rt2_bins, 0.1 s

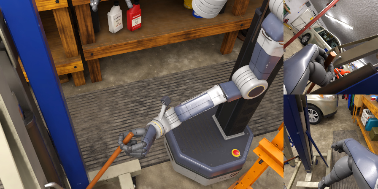R 512 -78 1151, 12 63 -76, 97 -25 -5, 96, tips 15 -12 123, 21 106 124, 4 106 125, -13 107 122, -28 104 102. L 600 300 935, 98 -11 15, -6 -96 -28, 0, tips 18 -45 107, 19 -53 110, 6 -45 62, -10 -43 56, -22 -42 51. Camera 639 697 1658, -18 -60 -78, -96 28 0

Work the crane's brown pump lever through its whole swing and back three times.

0 127 128 128 128 128 128 0 128 128 128 128 128 128 128 128 128 128 128 128 128 128 128 136 128 133 128 136 128 255 128 128 128 128 128 128 128 128 128 128 128 128 128 128 128
